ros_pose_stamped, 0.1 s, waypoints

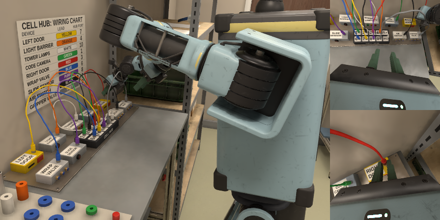R 743 -323 81, 64 -5 -77, -8 -100 0, 12. L 434 -102 223, 66 -6 -75, -8 -100 1, 30. Base. Camera -64 846 546, 35 -86 -36, -91 -40 6
right_pose: {position: {x: 0.7429, y: -0.3227, z: 0.0809}, orientation: {x: 0.939, y: -0.036, z: 0.342, w: 0.014}}
right_gripper: {position: 0.0124}
left_pose: {position: {x: 0.4338, y: -0.1019, z: 0.2229}, orientation: {x: 0.935, y: -0.036, z: 0.351, w: 0.018}}
left_gripper: {position: 0.0303}
base: {forward: 0.0000, left: 0.0000, turn_left: 0.000}

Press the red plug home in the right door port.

right_pose: {position: {x: 0.7422, y: -0.3229, z: 0.0775}, orientation: {x: 0.939, y: -0.036, z: 0.342, w: 0.014}}
right_gripper: {position: 0.0003}
left_pose: {position: {x: 0.4345, y: -0.1017, z: 0.2214}, orientation: {x: 0.936, y: -0.035, z: 0.350, w: 0.016}}
base: {forward: -0.0004, left: 0.0001, turn_left: 0.001}
